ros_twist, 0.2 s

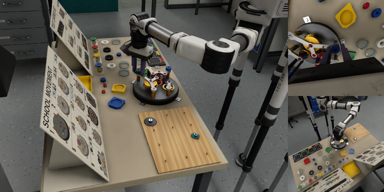R 684 -81 88, 0 0 -100, 70 -71 0, 31. Base. Camera 920 881 702, -21 -77 -61, -97 24 4

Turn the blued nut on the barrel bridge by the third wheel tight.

twist: {linear: {x: 0.002, y: -0.002, z: -0.002}, angular: {x: -0.01, y: -0.01, z: 0.20}}
gripper: {position: 0.000}
cmd_vel: {linear: {x: 0.000, y: 0.000}, angular: {z: 0.00}}
